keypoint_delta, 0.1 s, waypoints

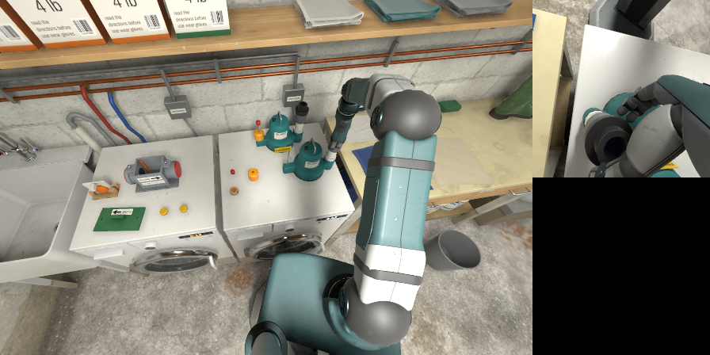R 310 650 612, 26 80 54, -35 60 -72, 72, tips 15 3 125, 21 90 126, 4 91 125. Base. Head 15 58. Camera 879, 0 85 53, 100 0 0

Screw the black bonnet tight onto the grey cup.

R487500507521516463523485510t500511500i500489500m500488500 B500500500 E499500
